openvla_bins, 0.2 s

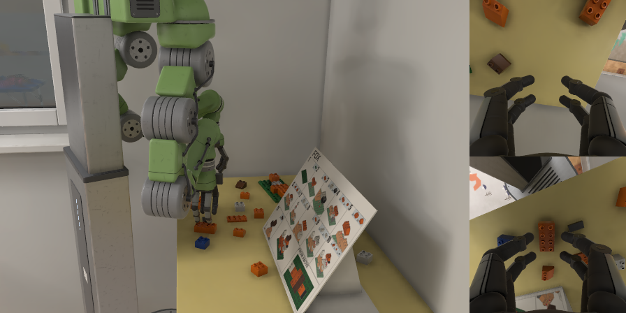R -87 175 1322, 0 95 32, 20 -32 93, 42, tips 18 -29 146, 18 29 147, -18 28 146, -18 -28 146. L -87 46 1635, -1 94 33, -96 8 -26, 42, tips 19 29 147, 18 -29 147, -18 -29 147, -18 28 146. Base. Camera 654, 1 -94 -33

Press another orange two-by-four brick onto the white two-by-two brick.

127 130 127 128 128 128 87 128 128 128 128 128 128 128 128 128 128 128 128 128 128 128 128 128 128 84 128 128 128 128 128 128 128 128 128 128 128 128 128 128 128
